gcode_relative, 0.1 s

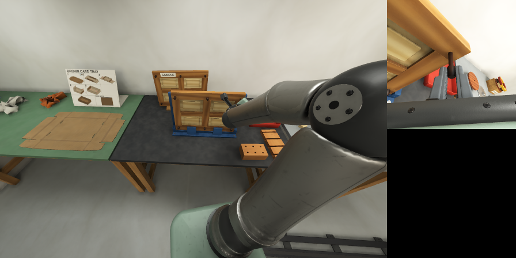R 522 -199 302, 76 -59 -29, -12 -56 82, 13. Base. Head -9 47. Camera 11 138 705, 67 -11 -73, -16 -99 0

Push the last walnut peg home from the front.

G91 G1 X7.9 Y-1.5 Z-0.1 A0.0 B0.0 C0.0 S0.0
